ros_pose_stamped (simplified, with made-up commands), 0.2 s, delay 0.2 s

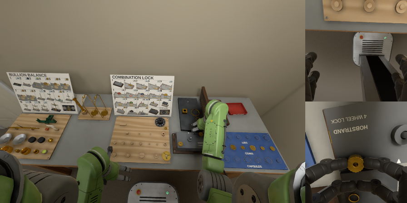R 434 -282 70, 0 0 -100, 13 99 0, 20, tips 19 -18 130, 18 17 131, -18 7 126, -18 -7 126. L 188 187 121, 0 0 -100, 0 -100 0, 126, tips 18 74 147, 18 -74 147, -18 -74 147, -18 74 147. Base. Camera 106 2 800, 61 1 -79, 2 -100 0
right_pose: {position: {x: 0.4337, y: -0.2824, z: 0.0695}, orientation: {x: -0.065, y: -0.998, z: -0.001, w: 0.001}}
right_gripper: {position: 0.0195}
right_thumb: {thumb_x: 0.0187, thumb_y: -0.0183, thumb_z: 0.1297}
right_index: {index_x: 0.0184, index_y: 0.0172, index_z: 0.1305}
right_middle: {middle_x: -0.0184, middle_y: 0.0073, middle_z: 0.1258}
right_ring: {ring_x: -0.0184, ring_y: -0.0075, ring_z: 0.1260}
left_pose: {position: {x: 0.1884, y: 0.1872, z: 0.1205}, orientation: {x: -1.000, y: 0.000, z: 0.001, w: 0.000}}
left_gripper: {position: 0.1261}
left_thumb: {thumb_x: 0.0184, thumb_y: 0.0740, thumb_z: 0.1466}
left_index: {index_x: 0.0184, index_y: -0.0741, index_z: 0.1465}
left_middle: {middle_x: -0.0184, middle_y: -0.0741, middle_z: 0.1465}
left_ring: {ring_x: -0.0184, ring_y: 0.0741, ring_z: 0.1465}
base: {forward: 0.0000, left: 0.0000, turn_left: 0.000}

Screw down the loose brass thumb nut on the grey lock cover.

right_pose: {position: {x: 0.4251, y: -0.2959, z: 0.0691}, orientation: {x: -0.521, y: -0.853, z: -0.002, w: 0.000}}
right_gripper: {position: 0.0055}
right_thumb: {thumb_x: 0.0181, thumb_y: -0.0163, thumb_z: 0.1287}
right_index: {index_x: 0.0184, index_y: 0.0102, index_z: 0.1276}
right_middle: {middle_x: -0.0184, middle_y: 0.0113, middle_z: 0.1278}
right_ring: {ring_x: -0.0184, ring_y: -0.0115, ring_z: 0.1280}
base: {forward: -0.0002, left: -0.0001, turn_left: 0.000}
